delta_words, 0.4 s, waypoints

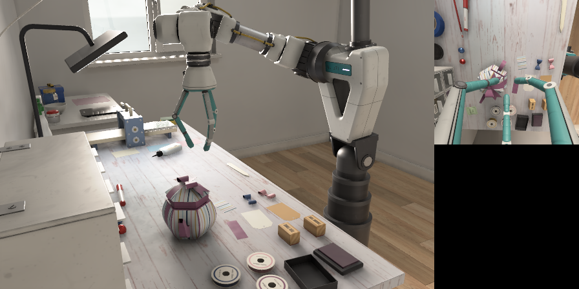R -49 309 906, 0 100 -1, 100 0 -6, 41, tips 0 -27 199, 23 14 200, -23 13 199. Base. Camera 532, -1 33 95, 100 3 0

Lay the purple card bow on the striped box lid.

R right 12 up 5 away 34 tipaway 1 close 1t500500500i500500500m500500500 B500500500
